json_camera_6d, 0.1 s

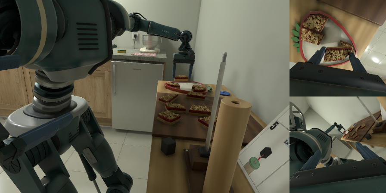R -158 -8 270, 43 -29 86, 69 71 -11, 110. L 206 -116 1039, -5 94 34, -100 -5 0, 76. Base. Camera 314, 5 -94 -34
{"right": {"position": [-0.158, -0.008, 0.270], "rotation": [0.580, -0.639, -0.505, 0.693, 0.713, -0.106], "gripper": 0.110}, "left": {"position": [0.206, -0.116, 1.039], "rotation": [-0.018, 0.336, -0.942, -0.999, -0.052, 0.001], "gripper": 0.076}, "base": [0.000, 0.000, 0.000]}

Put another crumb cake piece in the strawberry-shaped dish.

{"right": {"position": [-0.158, -0.008, 0.270], "rotation": [0.581, -0.639, -0.505, 0.693, 0.713, -0.106], "gripper": 0.110}, "left": {"position": [0.192, -0.120, 1.057], "rotation": [-0.183, 0.322, -0.929, -0.982, -0.107, 0.156], "gripper": 0.072}, "base": [0.000, 0.000, 0.000]}
